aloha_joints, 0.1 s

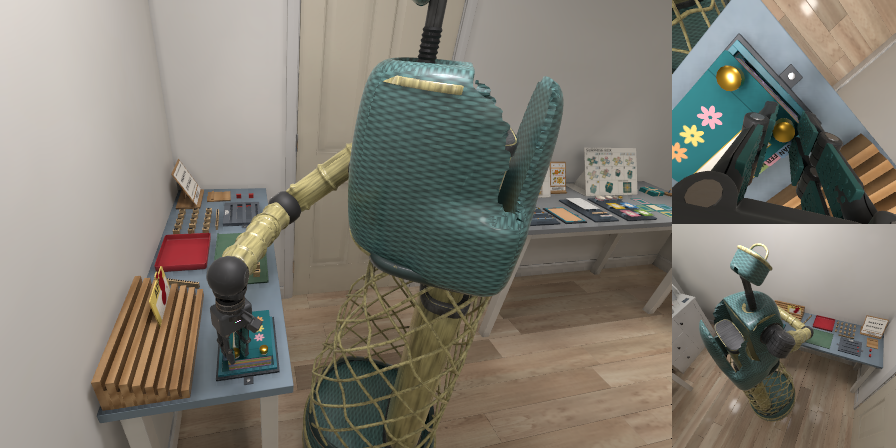R joints 47 -14 90 94 -131 -101 132, 350 405 877, 0 0 -100, 48 88 0, 24. Torso joints 825. Base. Camera -16 912 1596, 23 -84 -50, -95 -30 8
[0.825, -0.237, 1.562, 1.643, -2.291, -1.770, 2.308, 0.21, 0.825, 0.000, 0.000, 0.000]

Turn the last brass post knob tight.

[0.911, -0.242, 1.498, 1.641, -2.204, -1.701, 1.897, 0.21, 0.826, 0.000, 0.000, 0.000]
